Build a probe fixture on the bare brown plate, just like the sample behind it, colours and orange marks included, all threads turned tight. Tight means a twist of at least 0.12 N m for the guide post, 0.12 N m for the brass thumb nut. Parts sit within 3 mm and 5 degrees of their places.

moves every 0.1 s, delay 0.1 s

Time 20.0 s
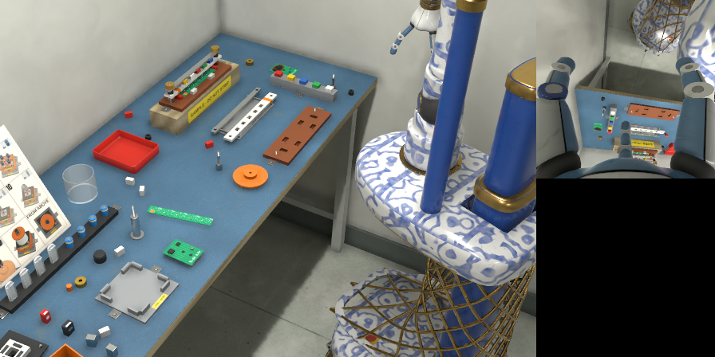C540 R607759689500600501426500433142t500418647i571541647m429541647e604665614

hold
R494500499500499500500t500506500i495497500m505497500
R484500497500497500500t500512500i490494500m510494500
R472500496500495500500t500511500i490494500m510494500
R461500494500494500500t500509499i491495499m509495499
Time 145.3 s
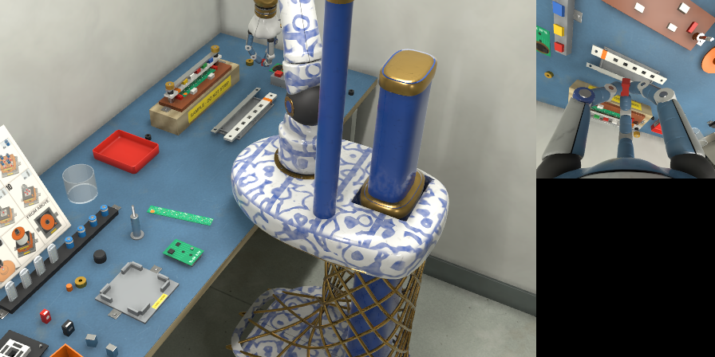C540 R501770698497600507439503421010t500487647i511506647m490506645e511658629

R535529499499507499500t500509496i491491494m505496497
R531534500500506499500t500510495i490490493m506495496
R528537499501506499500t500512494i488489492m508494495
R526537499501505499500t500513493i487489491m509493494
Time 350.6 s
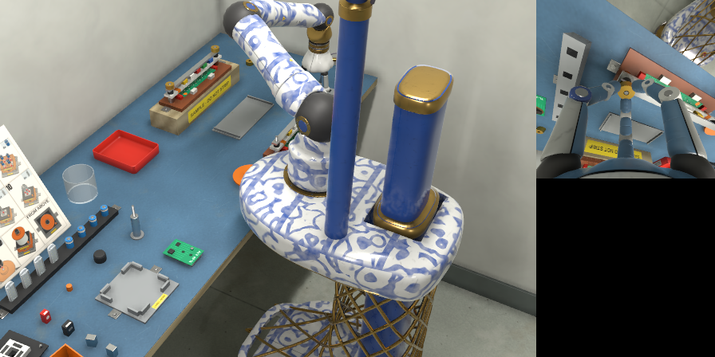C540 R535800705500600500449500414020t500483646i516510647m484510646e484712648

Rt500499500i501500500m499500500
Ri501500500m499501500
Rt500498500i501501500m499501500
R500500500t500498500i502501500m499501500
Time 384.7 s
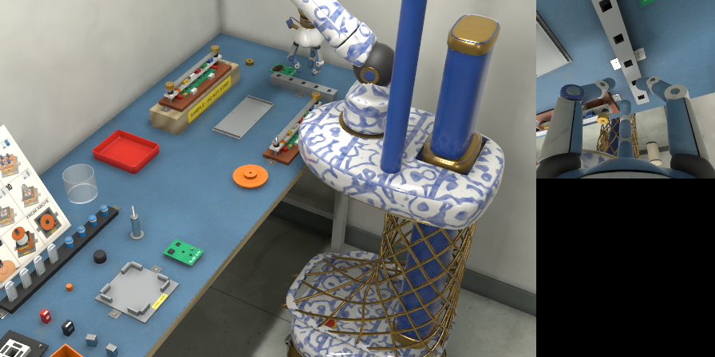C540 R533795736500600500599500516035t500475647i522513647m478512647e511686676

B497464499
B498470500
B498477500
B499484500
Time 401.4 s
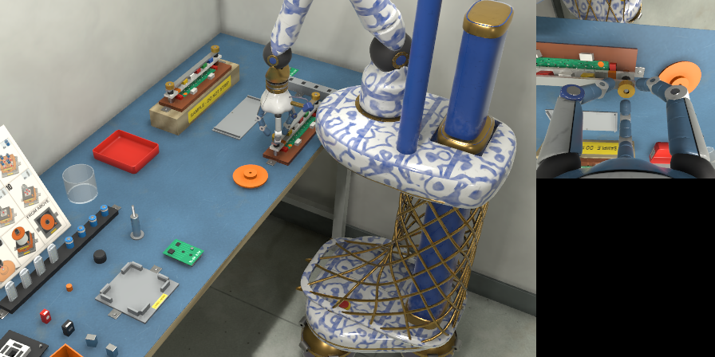C540 R505799651500600500430500428035t500474647i522513646m478512647e537662646

R500500501500444500500
R500500500500447500500t500504500i497498500m504498500
R500500500500457500500t500505500i496497500m505497500
R500499500500470500500t500505500m505497500
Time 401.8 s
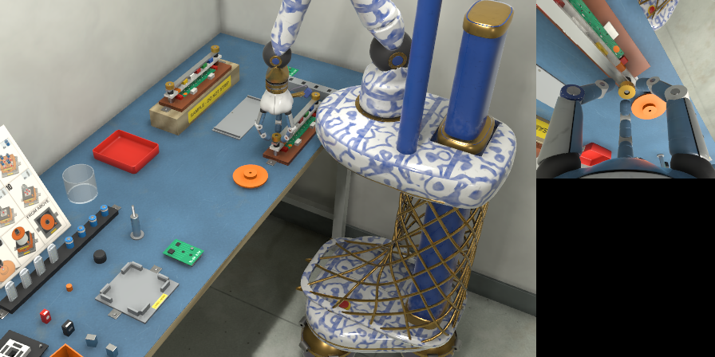C540 R505800651500600500502500400032t500476647i521512646m479512647e537662651

Rt500505500i496498500m505497500
R500500500500498500500t500505500i496498500m503499499
R500500500499504500500t500505500i499500500m501500499
R500500500500509500500t500501500i499499500m503499499
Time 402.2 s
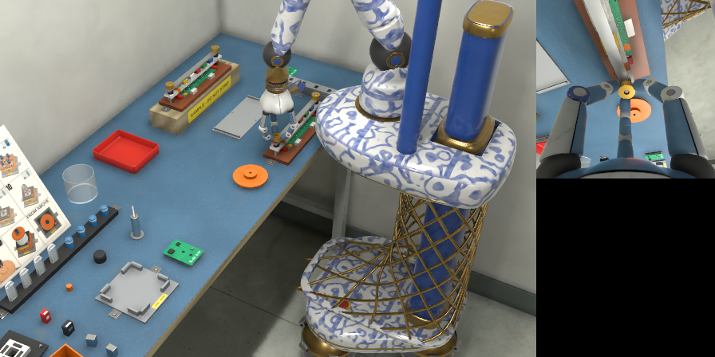C540 R504799651500600500519500402023t500482647i518510647m482509647e537662653

R500500500500520500500t500504498i493496497m509496497
R500500499500532500500t500507496i488494494m513493494
R500500500500545500500t500508496m512493494e500501486
R500500500500554500500t500509496i486495494m512492494
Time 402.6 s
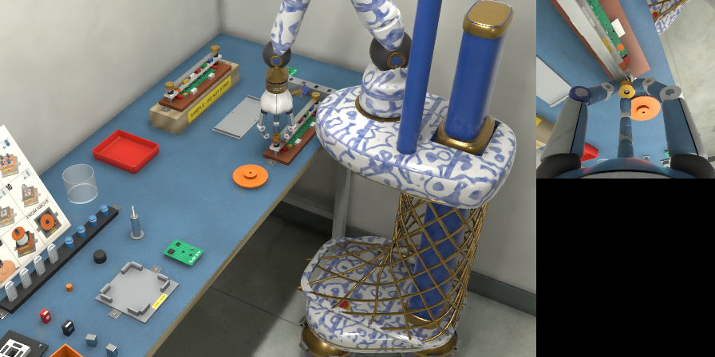C540 R504799651500600500484500401021t500483647i518509647m484509647e537662649

R500500500500558500500t500510495i485494493m513491493
R500500500500558499500i484494493m514491493
R500500500500559499500
R499500500501558500500i484495492
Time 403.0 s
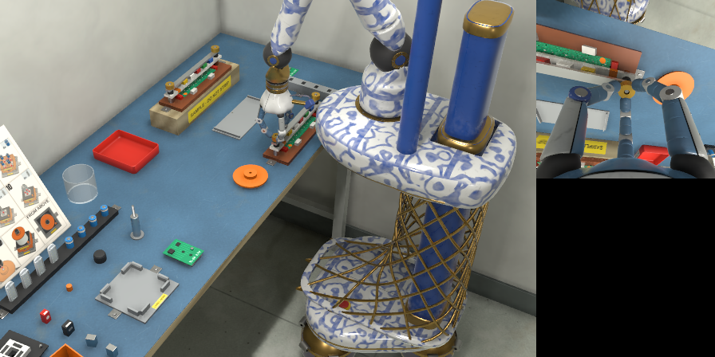C540 R505800651500600499415500447020t500483646i517508646m484509647e537663643

R499500501501558500500t500511495e501503480
R499500500500559500500
R499500501500558500500
R500500501501559500500
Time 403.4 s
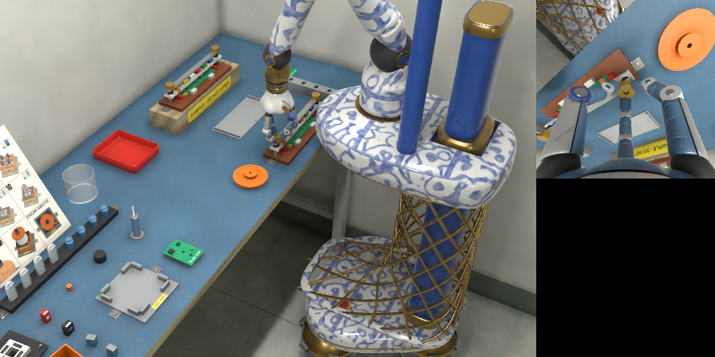C540 R505800651500600500402500519020t500482646i517508646m484508647e537664637

R499500501501559500500
R499500501500559500500e500507478
R499500501500559500500
R500500501501558500500i485496494m513492493
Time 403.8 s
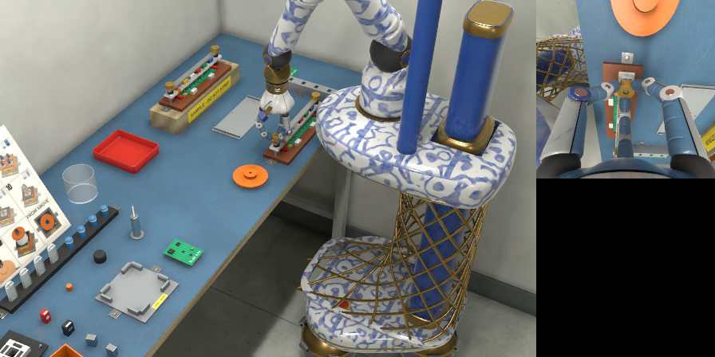C540 R505800651500600499460501592020t500482647i517508646m484508647e538667627

R500500502501558500500
R500500502500558500500
R500500502500558500500e500512477
R500500501500558499500
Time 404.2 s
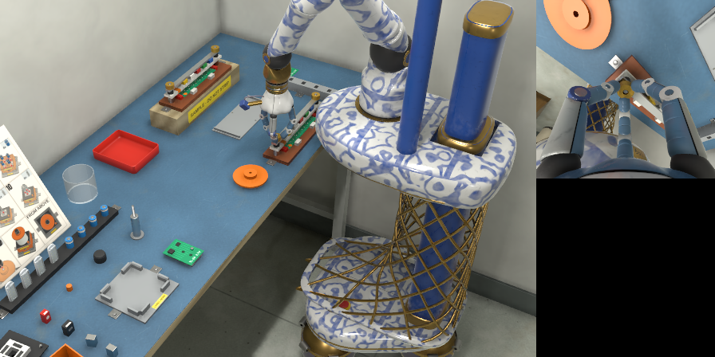C540 R504800651500600499543501590020t500482647i516509646m483507647e538671618

R500500501501559499500
R500500502501559499500
R501500501501558500500m516493492e501514479
R501500501501558500500
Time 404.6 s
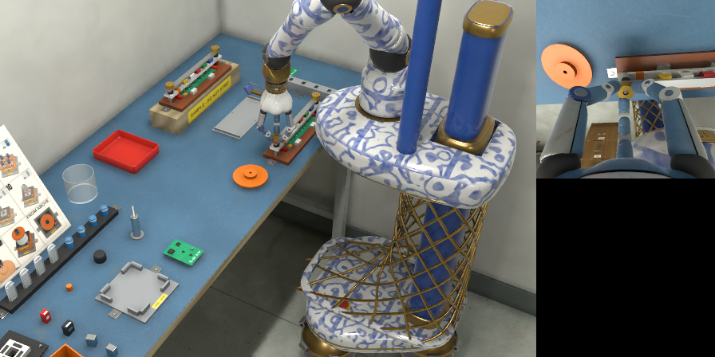C540 R504800651500600500597500526020t500483646i515510646m482507647e538677609

R501500501500558499500
R501500501500555499500i487493493e500515484
R501500501500543500500
R501500500501530500500t500507497i491496496m511495495
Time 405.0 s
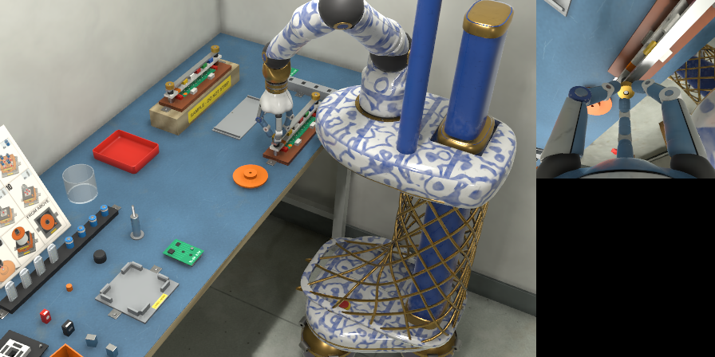C540 R504800651500600500585500448020t500483646i516510646m483508647e539682603

R500500501500517500500t500502499i498499499m502499499
R500500500500507500500t500499500i500501500m499500500
R500500500500502500500t500498500i501501500m499500500
Rt500498500i501501500m498500500
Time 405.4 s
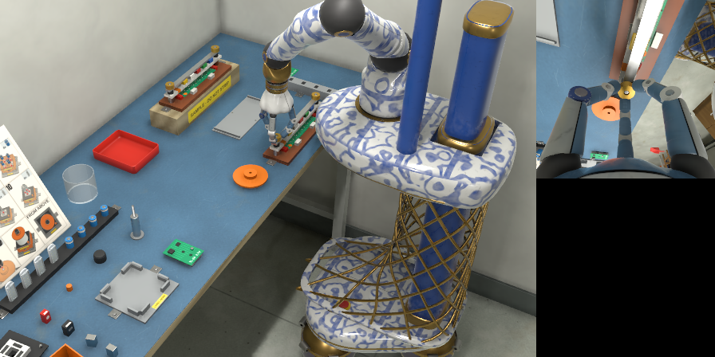C540 R504800651500600500572500431023t500482646i517510647m482509647e539683602

Rt500497500i502502500m498501500
Rt500494500i505503500m495503499
Rm497503499
R500500500500492500500i503501500
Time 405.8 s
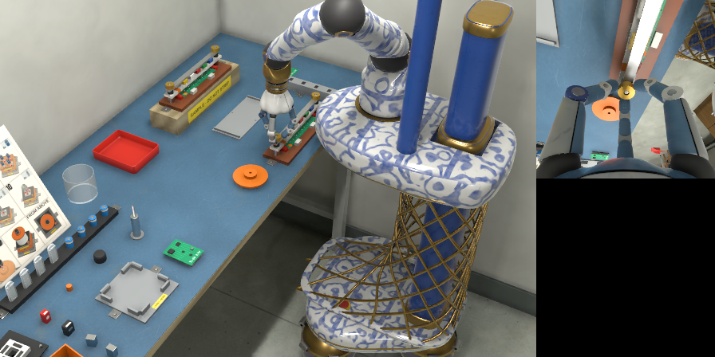C540 R504800651500600500572500430031t500477647i520512647m479511647e539683602

R500500500500480500500
R500500500500465500500m500501500e499493507
R501500501500452500500
R501500500500444500500
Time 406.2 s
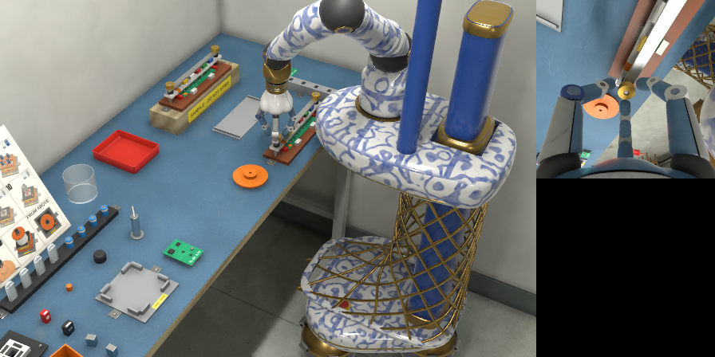C540 R504800651500600500592500461035t500475646i522513647m478512647e538680605

R500499500500441500500e501486517
R500499500500440500500
R500499500499441500500e500487519
R500500501499442500500
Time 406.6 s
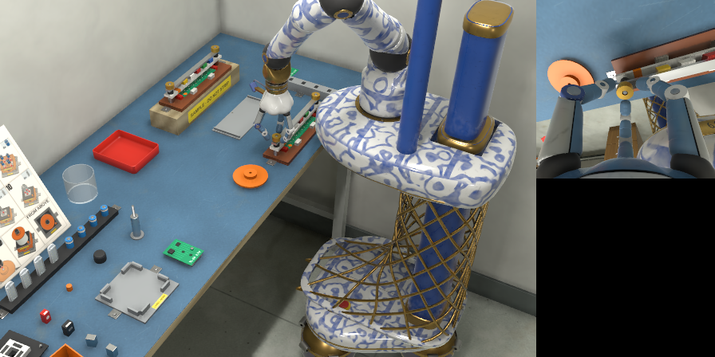C540 R505800651500600500594500535035t500475646i522513647m478513647e538675611

R500500500499441501500
R500499500499441501500e500488521
R500499500500441500500
R500500500500441500500
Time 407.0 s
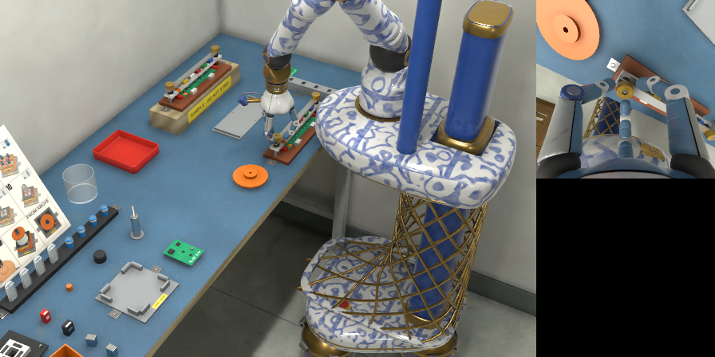C540 R505800651500600500524500597035t500475646i522513647m478513647e538669621

R500500500499441500500
R500499501499441500500
R500499500500442501500
R500500500500442501500e499494517
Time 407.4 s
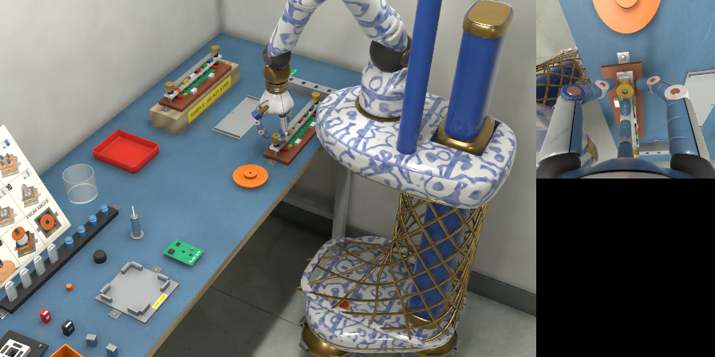C540 R504800651500600500442500581035t500475646i522513647m478513647e538665631

R500500500499441500500
R500500500499441499500
R500500500500440500500
R500499500500441500500
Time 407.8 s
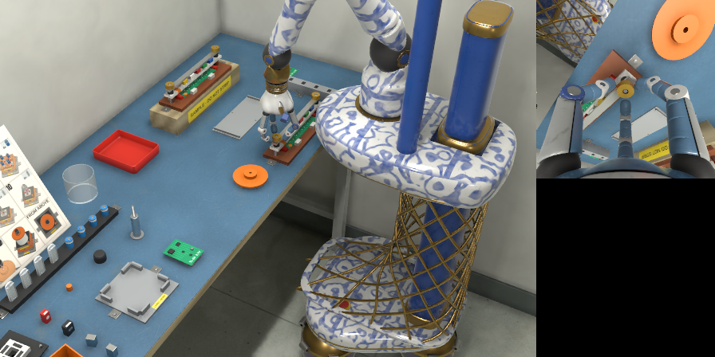C540 R504800651500600500400500507035t500475646i522513647m478513647e537664639

R500499500500442500500
R500500500499442500500
R500500500499441500500e500499514
R500500500499441500500
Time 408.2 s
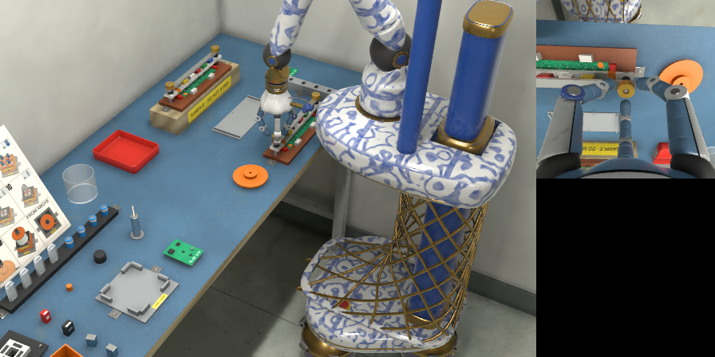C540 R504800651500600500422500437035t500475646i522513647m478513647e537663644

R500500500500441500500i499500500m501500500
R500499501500448500500t500505500i495497500m504498500
R500499501500461500500
R500500500500477500500t500505500i495497500m504497500
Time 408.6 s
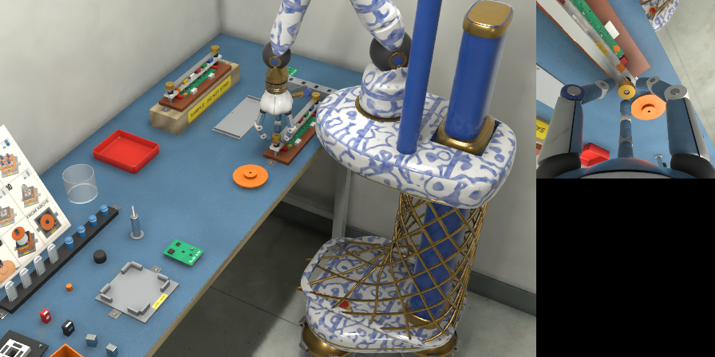C540 R504800651500600500502500400031t500477647i520512647m479512647e537662651

Rt500505500i495497500m504497500
R500500500500501500500t500505500i499499500m504497500
R500500500500505500500t500505500m505497500
R500500500500513500500t500502499i495497498m503498498
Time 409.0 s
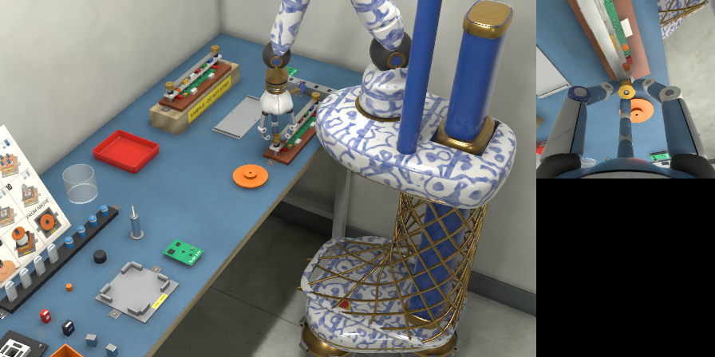C540 R504800651500600500513500401023t500482647i518510648m483510647e537662651

R500500500500524500500t500505497i489494495m508496496
R501500500500538500500t500507496i486493494m510494494
R500500500500550500500t500508496
R500500500500556500500t500509496i486494493m511493494e500501483
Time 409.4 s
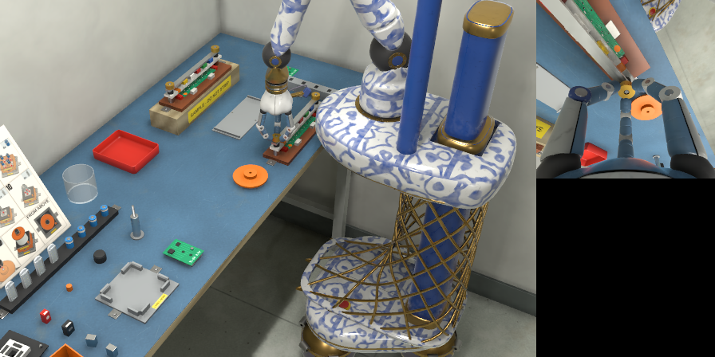C540 R505800651500600500471500404021t500483646i517509647m484510647e537662648

R500500500500558500500i485493492m512492493
R500500500501559500500t500510495i484493492m513492493
R499500501501559500500
R499499501500558500500
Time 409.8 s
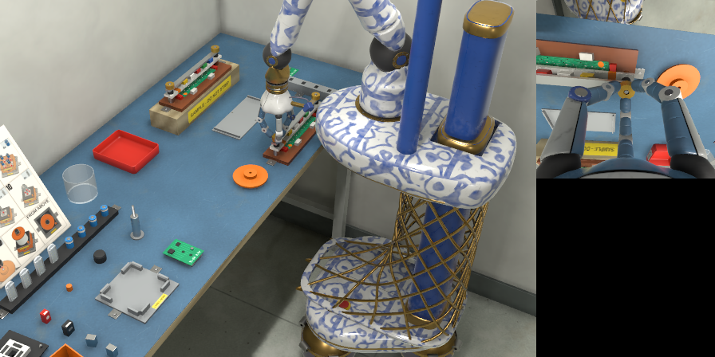C540 R505800651500600500409500459020t500483646i517509647m484509646e537663641

R499499501500558500500
R500500501500558500500e501505480
R499500501501559500500
R499500501501559499500t500511495i484495492m511493494
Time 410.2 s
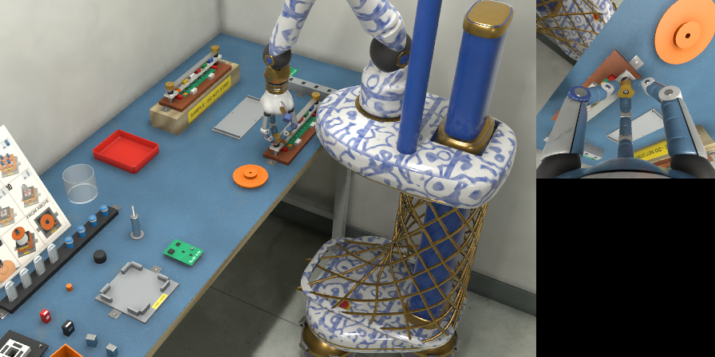C540 R505800651500600499409500542020t500482646i517508647m485509646e537665633

R500500501501559499500
R500500501501558500500
R500500501501558500500
R500500501500558500500e500509479
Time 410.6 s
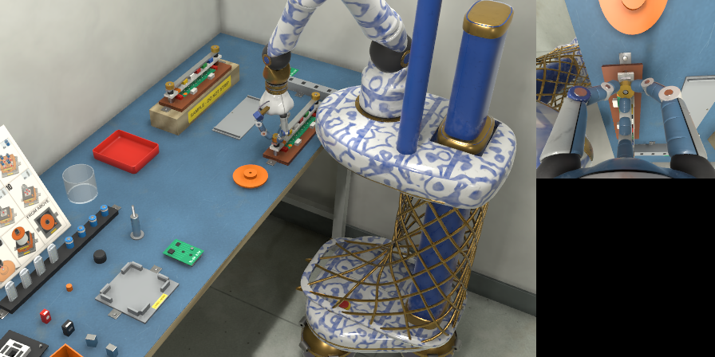C540 R505800651500600500473500596020t500482646i516508646m484508646e537668625

R500500502501558500500
R500500502501558500500i486494494m513493494
R500500501501558500500
R501500501500559499500i487493494m514494493e501513477
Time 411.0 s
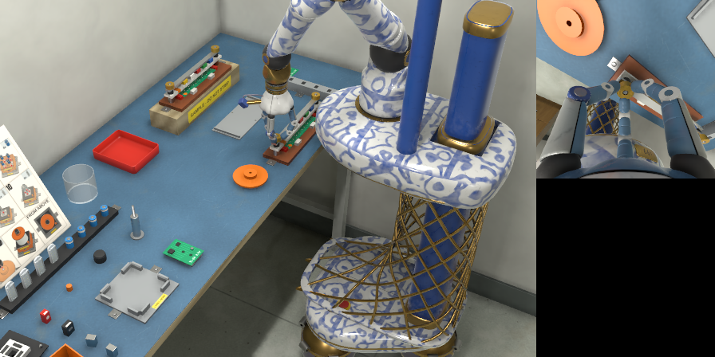C540 R504800651500600500555501583020t500482646i515509646m483508646e538672616

R501500501500559499500
R501500501501559499500
R501500501501559500500
R500500501501559500500e500515481
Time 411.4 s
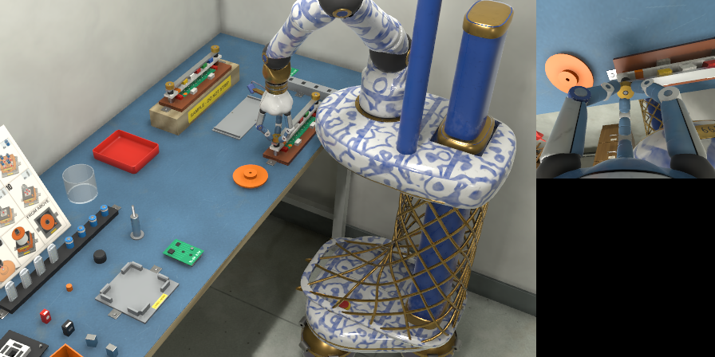C540 R504800651500600500599500512020t500483646i515509647m483508646e538678608

R500500501500558499500
R500500501500550499500e500514485
R500500501500538500500
R500500500500523500500
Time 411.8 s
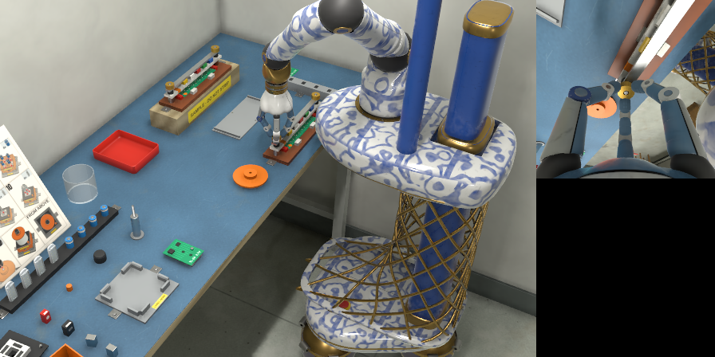C540 R504800651500600500579500439020t500483646i515510647m483509647e539683601

hold
R500500501500502500500t500509496i489493494m513494494
Rt500507497i491494495m510495495
hold
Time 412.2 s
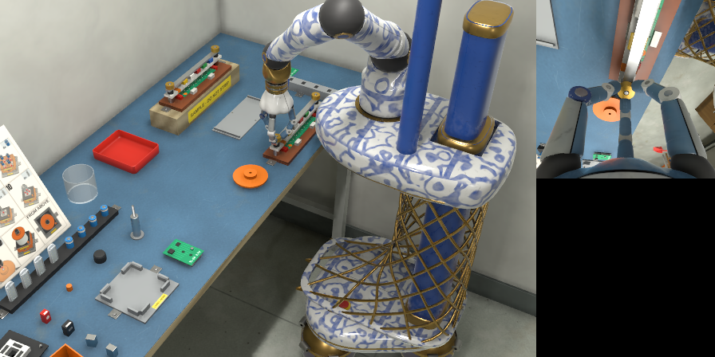C540 R504800651500600499570500428020t500483646i516510647m483509646e538684601

R500500500500501500500t500503499i495497498m505497498
R500500500500502500500t500499500i499500500m500499500
R500500500500502500500i500501500m499500500
Rt500498500i501501500m499501500
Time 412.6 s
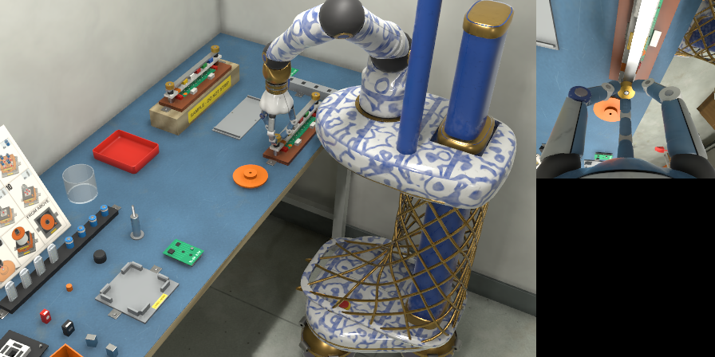C540 R504800651500600499568500427022t500482646i517510647m482510647e539684601

Rt500498500i502501500m498501500
Rt500497500i503502500m497502500
Rt500495500i505503500m495503500
R501499500500497500500t500495500i504502499m497502499
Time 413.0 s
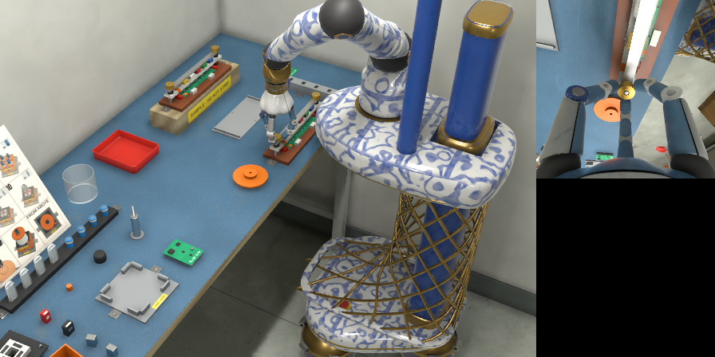C540 R504800651500600499568500427030t500479646i520512647m479512647e538684601

R501499500500487500500
R500500501500474500500t500498500
R500500500500458500500e499492509
R500500500500446500500
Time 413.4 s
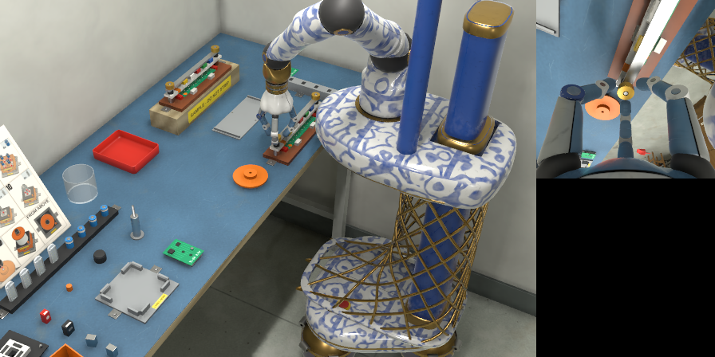C540 R504800651500600500590500456035t500475646i522513646m478513646e538681604

R500500500500441500500
R500499500499441501500e500486517
R500499500499440501500
R500500500500440501500
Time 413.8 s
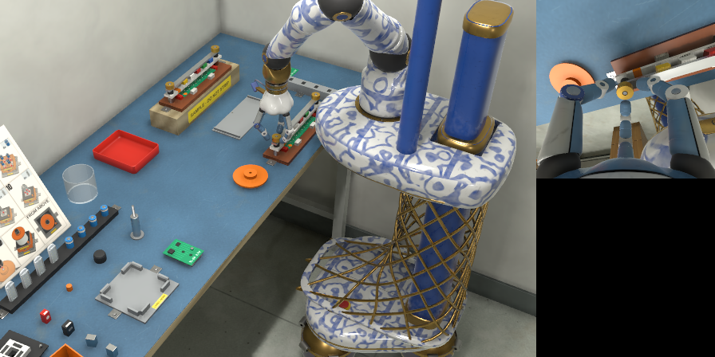C540 R505800651500600499592500540035t500475646i522513646m478513646e538676611

R500500500500440500500
R500499501500440500500e500488520
R500499500500441500500
R500500500499440500500
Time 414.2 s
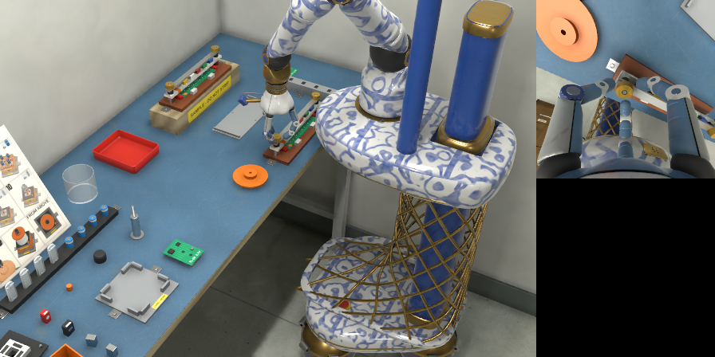C540 R505800651500600500527500596035t500475646i522513646m478513646e538670619

R500500500499441500500e499490521
R500499501499441501500
R500499500499441500500
R500500500500441500500
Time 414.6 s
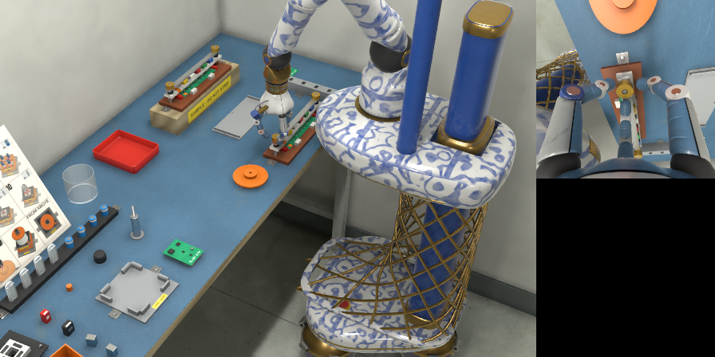C540 R505800651500600500444500583035t500475646i522513646m478513646e537666629

R500500500500441500500e499494517
R500499500499441500500
R500499500499440500500
R500500501500441500500
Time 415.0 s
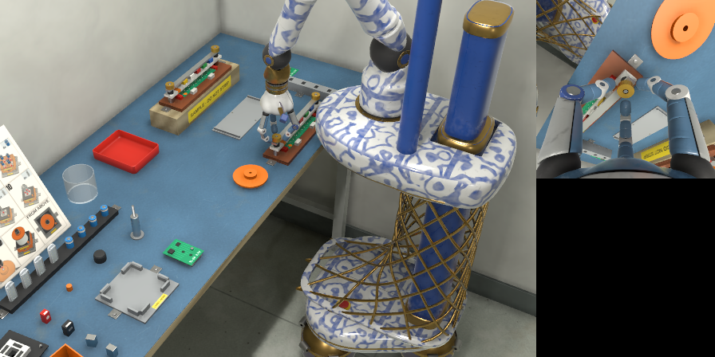C540 R504800651500600500401500510035t500475646i522513646m478513646e537664637

R500500500500440500500
R500500500499440500500e500498515
R500500500499441500500
R500500500500441500500
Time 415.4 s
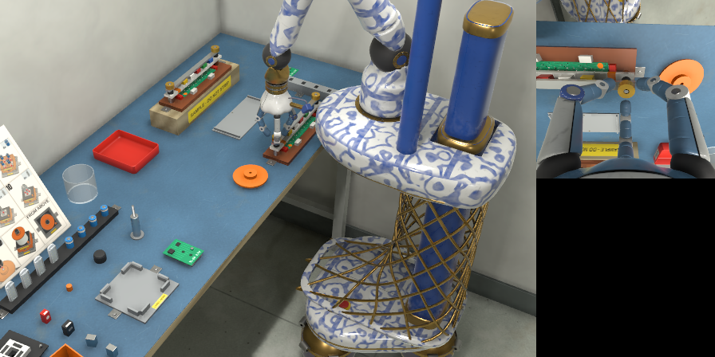C540 R504800651500600500422500438035t500475646i522513646m478513646e537663642

R500499500500441500500
R500499500499444500500t500503500i498499500m502499500
R500500500499454500500t500504500i496498500m503498500
R500500500500467500500t500504500
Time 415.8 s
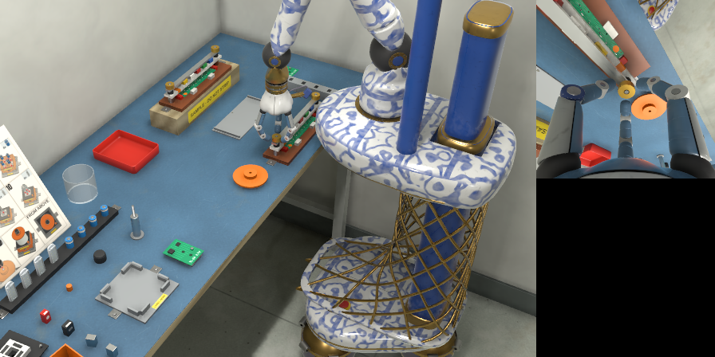C540 R504800651500600500493500400034t500476646i522513646m478512646e537662649

R500500500500484500500t500504500i496498500m503498500
R500500500500498500500t500504500i496498500m503498500
R500500500500504500500t500504500i496498500
R500500500500508500500t500504500i499499500m503498500
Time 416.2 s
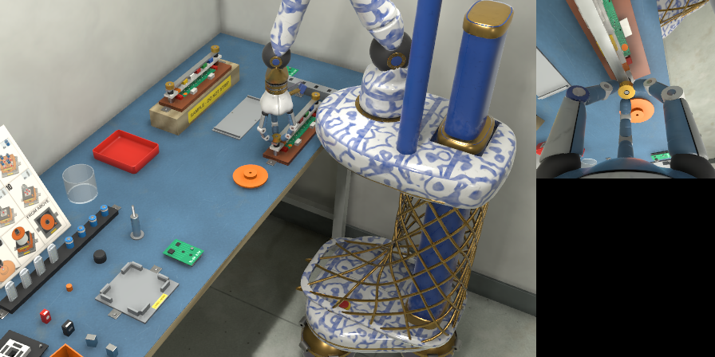C540 R504800651500600500512500401024t500482646i518510647m482510646e536662651

R500500500500519500500t500499500i501500500m503498501
R500500500500531500500t500502499i496498498m502499499
R501500500500544500500t500506497i490495496m506496497e500500486
R501500500500553500500t500511495i485493493m511494493
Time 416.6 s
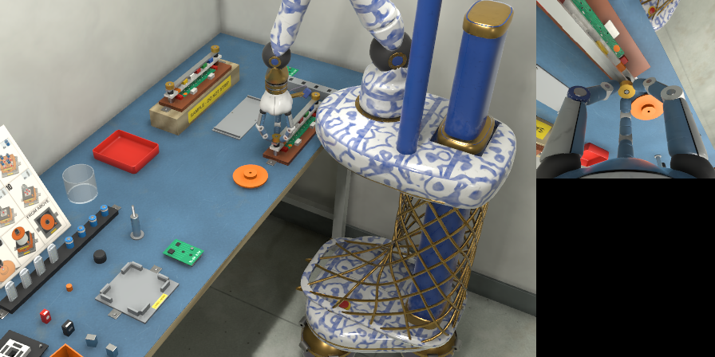C540 R504800651500600499470500405022t500482646i518510647m483510646e536663648

R500500500501558500500t500511495i485492492m512493493
R500500500501558500500i486493493
R500499500500558500500
R499499501500559500500
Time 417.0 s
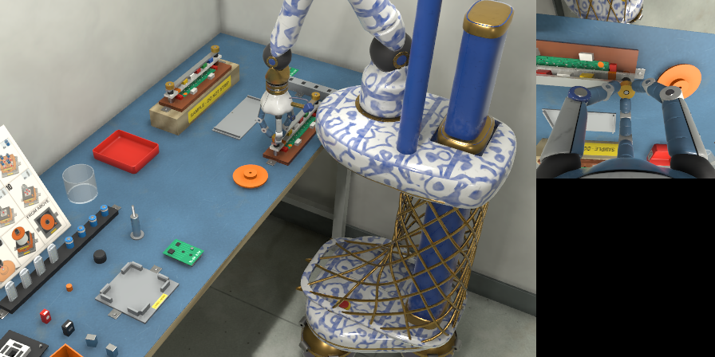C540 R505800651500600500408500460020t500483646i517509646m484509645e537663641

R499500501500558500500
R499500500500558500500e501505479
R499499501500559499500
R499499501501559499500
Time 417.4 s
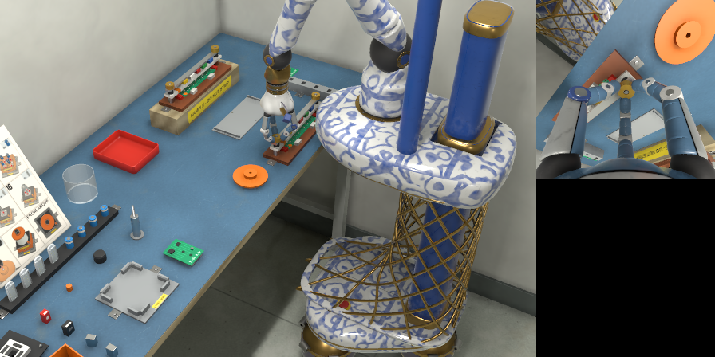C540 R505800651500600499410501543020t500483646i517509646m484509645e537665633

R499500501501559500500
R499500501501558500500
R500500501501558500500
R500500501501558500500e501509477
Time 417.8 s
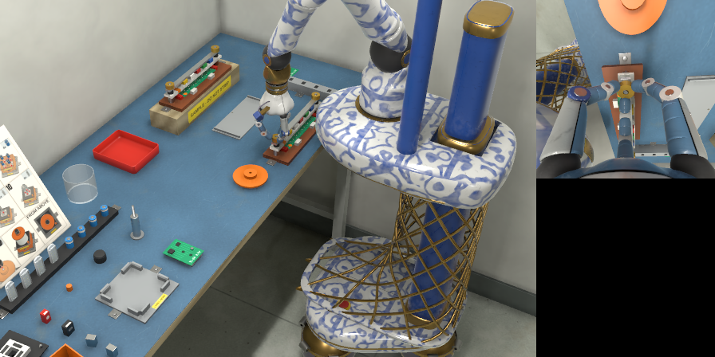C540 R505800651500600499464501593020t500482646i516509646m484508645e537667627

R500500502501558500500
R500500502501558500500
R500500502500558499500e500512478
R500500501500558499500
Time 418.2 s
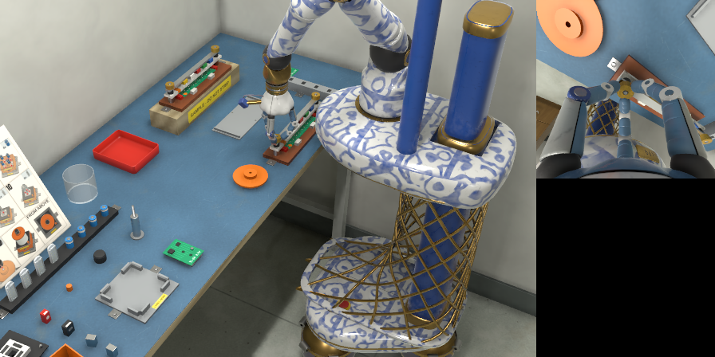C540 R504800651500600499556501583020t500482646i515509646m483508645e538672616

R500500501501558499500
R501500502501558500500i489492494m513495494
R501500501501559500500e501515480
R501500501500559499500
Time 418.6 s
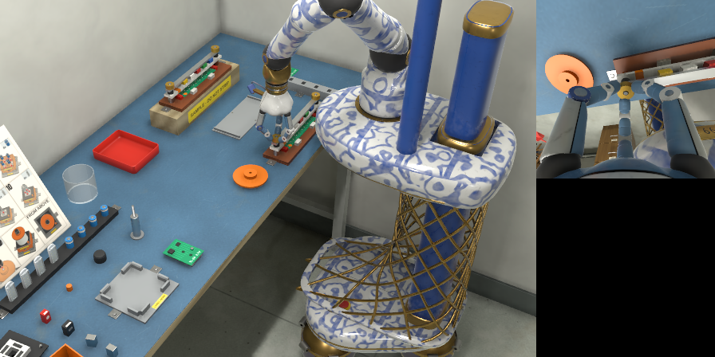C540 R504800651499600500599501511020t500483646i515509646m483509646e538678608

R500500501500558499500
R500500501500556499500e500514484
R501500501501545499500
R500500501501531500500
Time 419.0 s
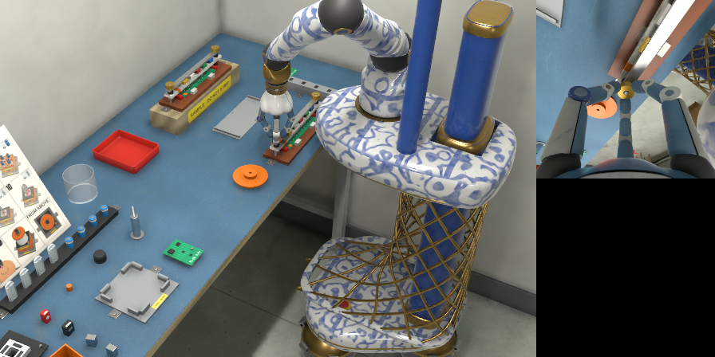C540 R504800651500600499582500443020t500483646i516509646m483509646e538682603

R500500501500516500500
hold
Rt500506497i492494496m509496496
Rt500507497i491493496m510495496
